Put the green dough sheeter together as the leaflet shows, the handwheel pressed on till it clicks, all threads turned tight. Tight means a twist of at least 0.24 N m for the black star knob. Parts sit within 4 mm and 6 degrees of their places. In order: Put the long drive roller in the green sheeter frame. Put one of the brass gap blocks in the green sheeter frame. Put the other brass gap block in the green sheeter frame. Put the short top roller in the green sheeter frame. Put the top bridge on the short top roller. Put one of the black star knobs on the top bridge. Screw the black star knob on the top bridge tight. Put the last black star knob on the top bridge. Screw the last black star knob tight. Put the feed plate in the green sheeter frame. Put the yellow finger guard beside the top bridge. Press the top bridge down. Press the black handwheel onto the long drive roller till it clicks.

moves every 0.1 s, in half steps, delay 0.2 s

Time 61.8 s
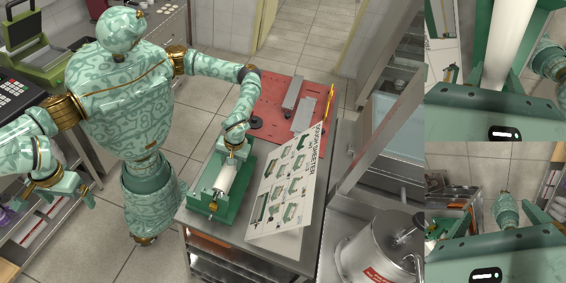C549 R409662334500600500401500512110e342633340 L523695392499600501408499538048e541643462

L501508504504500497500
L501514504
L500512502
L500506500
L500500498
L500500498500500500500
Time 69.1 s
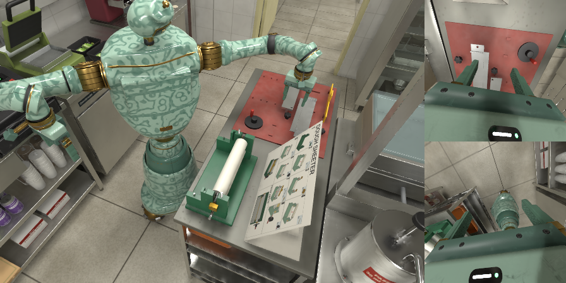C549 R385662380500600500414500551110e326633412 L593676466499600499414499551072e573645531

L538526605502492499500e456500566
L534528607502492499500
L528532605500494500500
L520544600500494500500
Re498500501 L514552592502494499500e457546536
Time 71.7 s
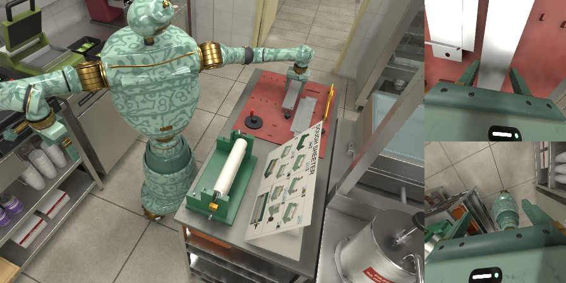C549 R385662380500600500414500551110e326633412 L616716535499600499408500539067e548675554

hold
hold
L500500500500500500460
L500500500500500500460
L501500502500500500460
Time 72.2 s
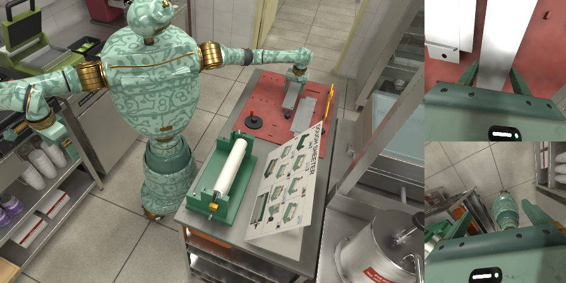C549 R385662380500600500414500551110e326633412 L616719535500600499408500539067e548676554

L501500502500500500490
L501490502500500500490
L500476500500500500490
L501450497e507476507
L498426494e512460511
L499410477e520442511
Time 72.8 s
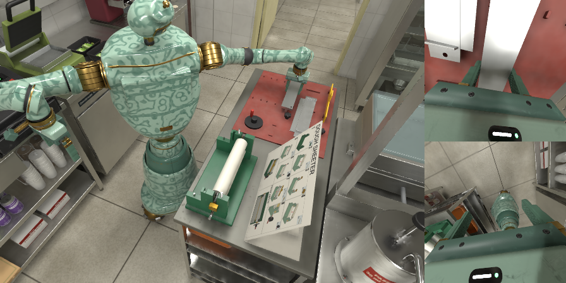C549 R385662380500600500414500551110e326633412 L616717535500600499408500539058e548675555

L498412448
L493422422
L487438407
L482446399e534458479
L477452399
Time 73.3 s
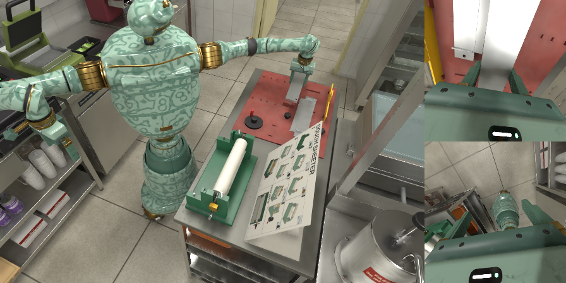C549 R385662380500600500414500551110e326633412 L616698526500600500408500539058e553661556

L473456400
L468460396
L462462395e536470461
L461464396
L457464398
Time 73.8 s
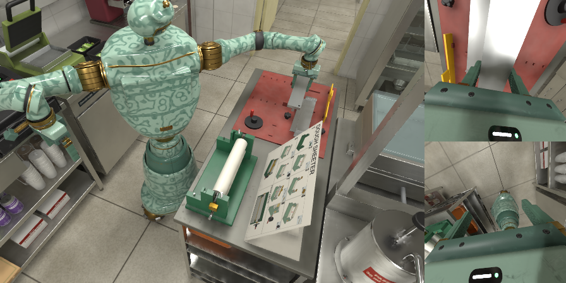C549 R385662380500600500414500551110e326633412 L610687500500600500408500539058e561650550

L455468402
L452468402499500498500
L448468402
L445468405498500501500
L443470406
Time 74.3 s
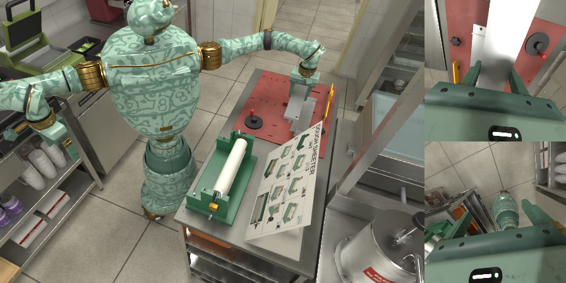C549 R385662380500600500414500551110e326633412 L599679473500600500408500539058e571643537

L441472407
L441472410
L438472412
L433474412e514486411
L430476415e509478409
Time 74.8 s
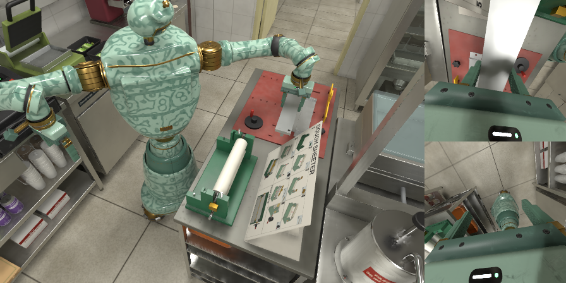C549 R385662380500600500414500551110e326633412 L584673449500600501408499538058e578641517

L429476417e500478408
L428476419
L424478421
L421480423
L419482427498500501500
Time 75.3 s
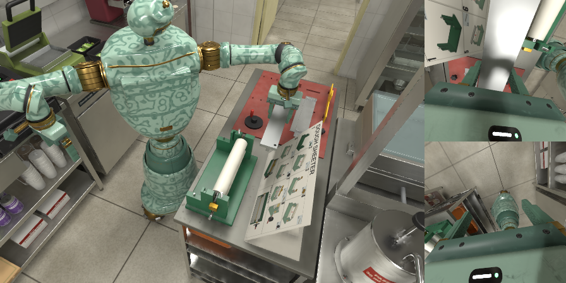C549 R385662380500600500414500551110e326633412 L566667426500600501408499538058e580637493

L417484428
L414488430
L412494434500500500500
L410502438
L412514446
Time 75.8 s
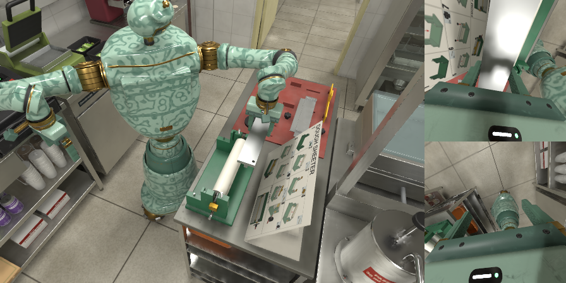C549 R385662380500600500414500551110e326633412 L545664406499600501408499538058e573631469

L423530458e464522440
L446544474e477536460
L472554488e492540481
L493548497
L501532502
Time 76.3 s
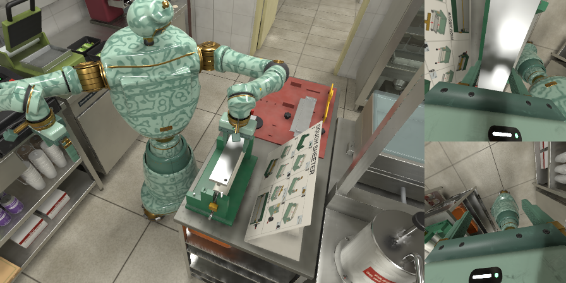C549 R385662380500600500414500551110e326633412 L524671393500600501407499538058e563633451

L502518503
L501510502
L501502502
hold
hold
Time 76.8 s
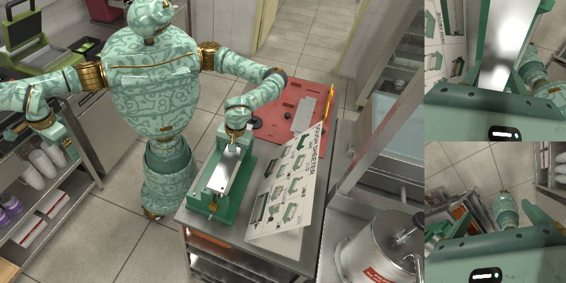C549 R385662380500600500414500551110e326633412 L523680393499600501407499538058e563639451

hold
hold
hold
L499496503
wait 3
L501496502
L500502500
L500506500
L497506499
L498504501497500499500
